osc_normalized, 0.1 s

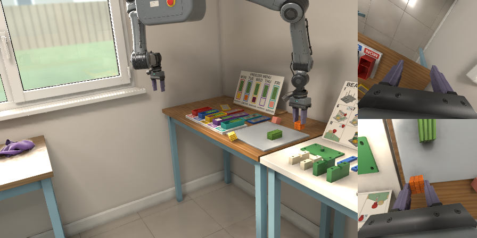R 216 -560 882, 0 -1 -100, 45 90 -1, 34. L 285 359 993, 0 0 -100, 18 98 0, 66. Base. Camera -1297 -863 1400, 79 54 -30, 54 -84 -9

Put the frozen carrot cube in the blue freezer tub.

[0.019, 0.148, 0.059, 0.002, 0.003, -0.008, 0.37, 0.000, 0.000, 0.000, 0.000, 0.000, 0.000, -0.41, 0.000, 0.000, 0.000]
